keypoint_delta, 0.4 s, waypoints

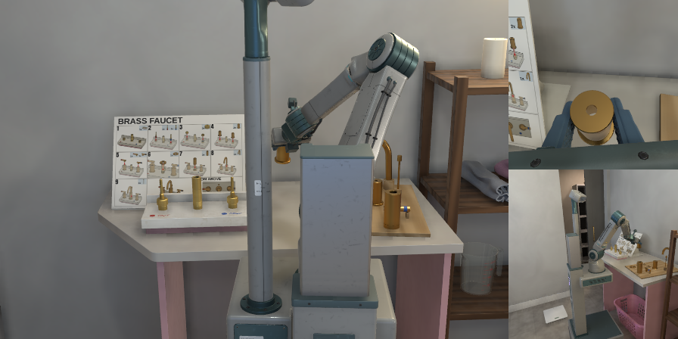R 77 512 1899, -19 52 83, 97 0 23, 39. Base. Camera 706, -1 29 96, 100 2 0

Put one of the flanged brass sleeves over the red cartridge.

R373458449512500499435500486 B500500500
